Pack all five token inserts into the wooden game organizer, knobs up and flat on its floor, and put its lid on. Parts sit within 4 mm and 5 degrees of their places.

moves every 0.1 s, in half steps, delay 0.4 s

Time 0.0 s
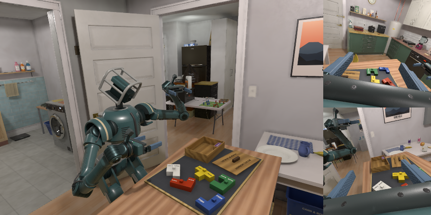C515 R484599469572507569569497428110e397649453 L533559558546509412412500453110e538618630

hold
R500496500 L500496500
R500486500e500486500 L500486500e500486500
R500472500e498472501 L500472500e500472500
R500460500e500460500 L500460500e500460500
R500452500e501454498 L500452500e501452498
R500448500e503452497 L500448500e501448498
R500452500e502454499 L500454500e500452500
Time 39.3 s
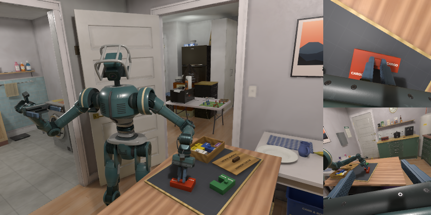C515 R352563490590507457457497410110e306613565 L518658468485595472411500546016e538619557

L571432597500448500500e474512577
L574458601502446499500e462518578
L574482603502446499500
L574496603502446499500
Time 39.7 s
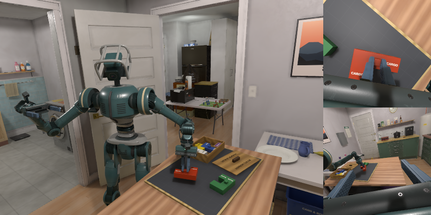C515 R352563490590507457457497410110e306613565 L526647478491594468404500527016e538618565

L574500603502446499500
L574500603502444499500
L576500602500444500500
L574502603500446500500
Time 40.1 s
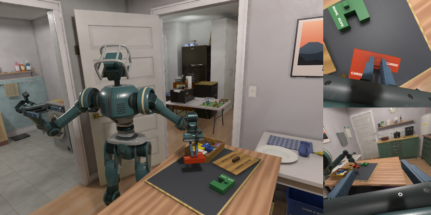C515 R352563490590507457457497410110e306613565 L542639500503595468401499488016e531621582

L571504599502448499500e463504534
L561506583502456499500
L548510564502464499500
L528512538501478498500
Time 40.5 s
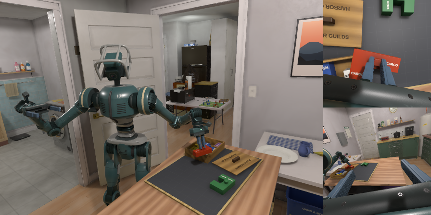C515 R352563490590507457457497410110e306613565 L558639521515595471413499450016e521622595

L512512515
L503508503500498500500
L500504500
hold
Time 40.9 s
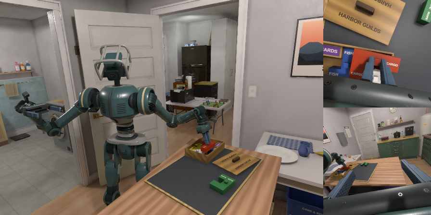C515 R352563490590507457457497410110e306613565 L570641537523595478432499427016e515622601

hold
hold
L500502500
L500506500
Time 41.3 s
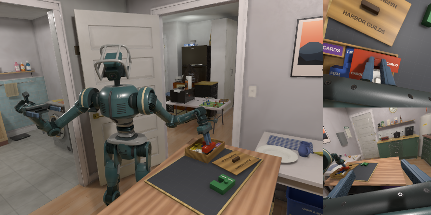C515 R352563490590507457457497410110e306613565 L571642538524595478433500425016e514623602

L500514500
L500520500
L500524500
L500526500
L498526501
L498526501
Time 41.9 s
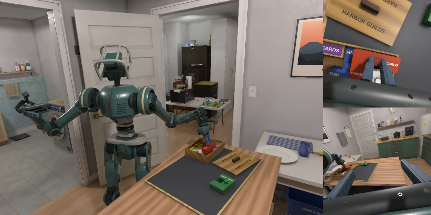C515 R352563490590507457457497410110e306613565 L571644538523595478433499426016e513623602

L500526500
L500526500
L500526500
L500524500
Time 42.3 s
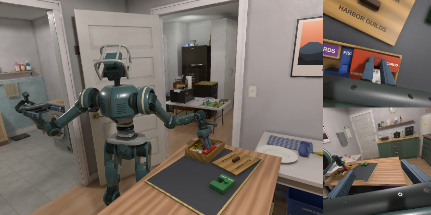C515 R352563490590507457457497410110e306613565 L570649538523595478433500426016e511625602

L500516500
L500508500
hold
hold
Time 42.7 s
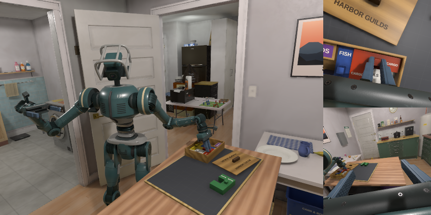C515 R352563490590507457457497410110e306613565 L570655538523595478433500426016e508626602

L500502500500500500510
hold
hold
hold
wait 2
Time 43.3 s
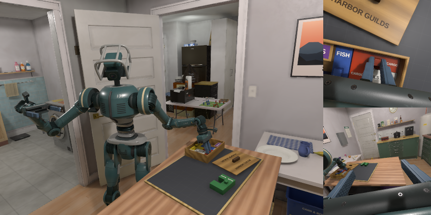C515 R352563490590507457457497410110e306613565 L570658538524595478433500426016e508626602

L500494500
L500486500
L501468496500500500510e513498495
L500446484e528494489
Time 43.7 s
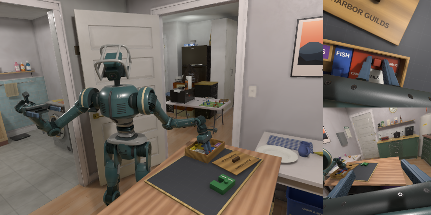C515 R352563490590507457457497410110e306613565 L570658538523595478433500426026e508626602

L499438457499502498500e547492473
L501450425499504498500e560494453
L502468396499506498500e575482447
L502486380498508499500e578474441
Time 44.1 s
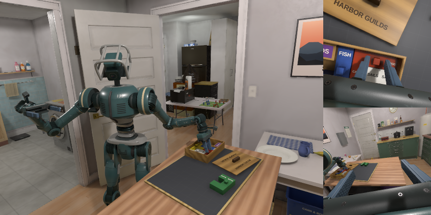C515 R352563490590507457457497410110e306613565 L571653537524595478433499426036e509626602

L501498376498508499500
L502500373498508499500
L502500371498506499500
L502500371498506499500
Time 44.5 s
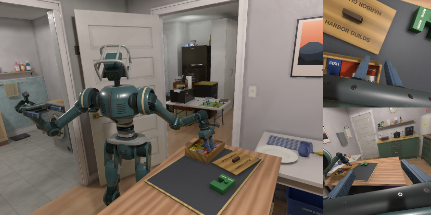C515 R352563490590507457457497410110e306613565 L571644520524594477431500428036e521624594

L502504373497508497500
L503508377497508497500
L504514398498506499500
L506518428
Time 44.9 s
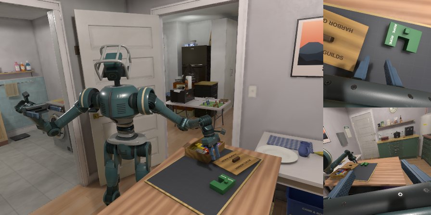C515 R352563490590507457457497410110e306613565 L571644493524594475427500431036e534620576

L504518460498502501500
L502512483
hold
L500502500
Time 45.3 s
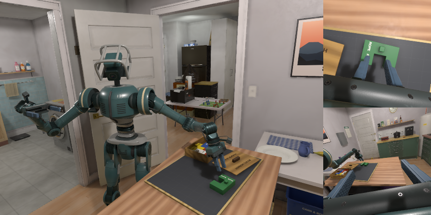C515 R352563490590507457457497410110e306613565 L571646469524593473424501435036e541614557

hold
hold
hold
L499504498
L501510498
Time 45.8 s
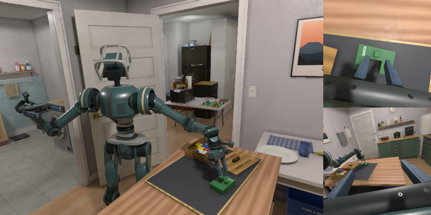C515 R352563490590507457457497410110e306613565 L572648466524593472424500435036e542613553

L507522494
L510534489
L510540489
L510536489498502501490
L506526492
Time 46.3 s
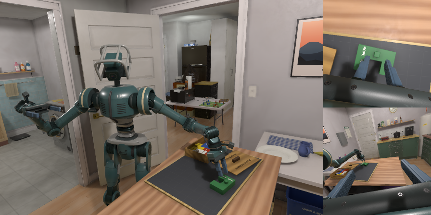C515 R352563490590507457457497410110e306613565 L572649465524593472424500435036e542613552

L503516495500500500500
hold
hold
hold
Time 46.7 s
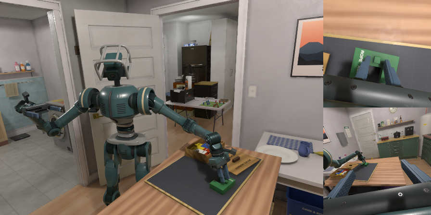C515 R352563490590507457457497410110e306613565 L574657463523593471423500436027e541614551

L500500500500500500482
hold
hold
hold
hold
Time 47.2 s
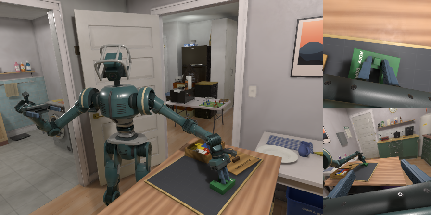C515 R352563490590507457457497410110e306613565 L574658463523593472423500436026e541614550

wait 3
L500490508500496500500
L502476524500490500500e496506517
L504448555500478500500e495510536
L504426588500464500500
L506420612500454500500e497502569
